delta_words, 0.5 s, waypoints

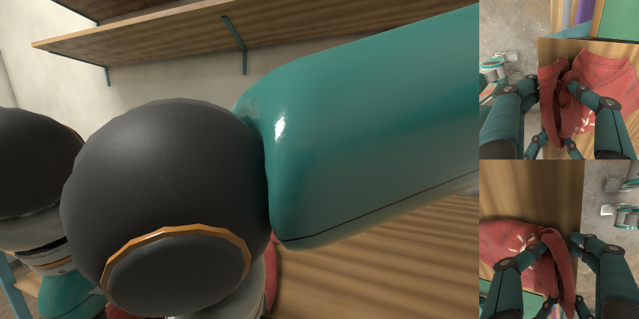R -2 255 121, 8 96 25, -28 26 -92, 35, tips 0 -26 145, 12 26 146, -12 25 146. L -134 254 163, 8 97 25, 28 -26 92, 26, tips 0 22 145, 12 -21 146, -12 -20 146. Base. Head 18 14. Camera 285, 0 25 97, 100 0 0

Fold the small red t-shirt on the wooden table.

R left 4 up 25 near 13 tipnear 3 tipleft 1t500500500i500500500m500500500 L right 1 up 25 near 13 tipnear 3 cw 1 tipleft 1 open 1t500501500i500500500m500500500 B500500500
